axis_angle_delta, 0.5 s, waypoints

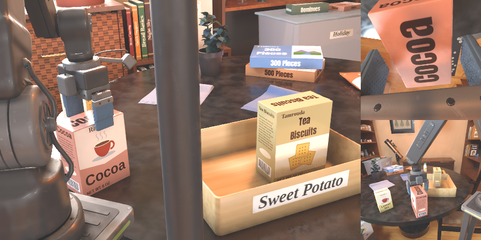R 329 144 914, 0 0 -100, -36 -93 0, 94. Camera -286 -339 1224, 83 38 -40, 40 -92 -5

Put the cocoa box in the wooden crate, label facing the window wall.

position: 0.0 0.0 -4.1; rotation: 0.48 -0.86 0.14 0.1
